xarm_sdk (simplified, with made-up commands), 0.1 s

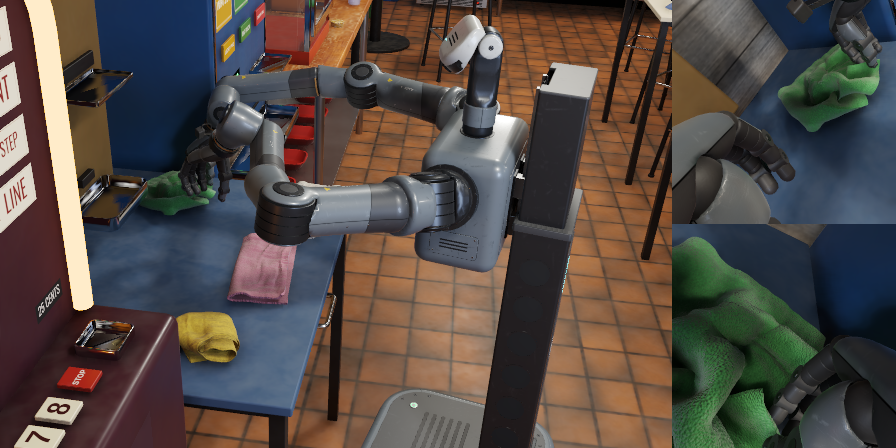R 749 -130 789, -21 6 -98, 93 -29 -22, 5, tips 17 34 123, 25 59 125, 6 53 125, -14 59 121. L 595 118 902, 0 1 -100, -96 28 0, 46, tips 17 -16 123, 26 -78 125, 6 -78 125, -15 -79 121. Base. Camera -198 1521 1705, 29 -83 -48, -94 -35 3
right.set_servo_cartesian([748.7, -129.9, 789.2, -167.3, 0.1, 72.5])
right.set_gripper_position(48)
right.move_thumb(16.8, 34.2, 123.5)
right.move_index(24.6, 58.8, 124.6)
right.move_middle(5.6, 53.5, 125.0)
right.move_ring(-13.6, 58.6, 120.7)
left.set_servo_cartesian([594.7, 117.6, 902.4, -179.9, 0.4, -106.2])
left.set_gripper_position(408)
left.move_thumb(17.0, -15.6, 123.3)
left.move_index(26.4, -78.1, 124.8)
left.move_middle(5.6, -78.2, 124.9)
left.move_ring(-15.4, -78.5, 121.1)
base.move(0.0, 0.0, 0.0)

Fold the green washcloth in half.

right.set_gripper_position(3)
right.move_thumb(16.8, 38.2, 123.5)
right.move_index(24.6, 53.8, 124.6)
right.move_middle(5.6, 47.5, 124.0)
right.move_ring(-13.6, 54.6, 120.7)
left.set_servo_cartesian([594.6, 117.4, 902.6, -179.9, 0.4, -106.2])
left.set_gripper_position(411)
left.move_thumb(17.3, -15.6, 123.6)
left.move_index(26.1, -78.7, 124.8)
left.move_middle(5.6, -78.1, 124.9)
left.move_ring(-15.0, -78.6, 121.0)
base.move(-0.2, 0.0, 0.0)
